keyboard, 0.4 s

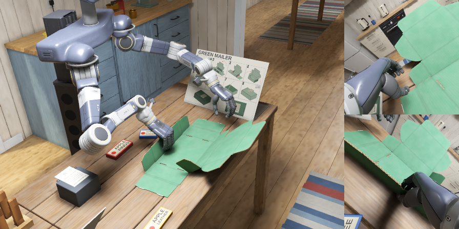R -78 933 1327, 3 100 4, 93 -1 -36, 0, tips 16 41 123, 23 55 125, 3 52 124, -12 50 121, -28 51 109. L 186 854 1442, -3 98 -18, -81 9 58, 42, tips 15 -19 124, 21 -75 125, 4 -76 125, -13 -76 122, -28 -77 109. Base. Camera 959, -3 50 86, 100 6 0

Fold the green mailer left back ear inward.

R> d1 L> d15 f53 s17
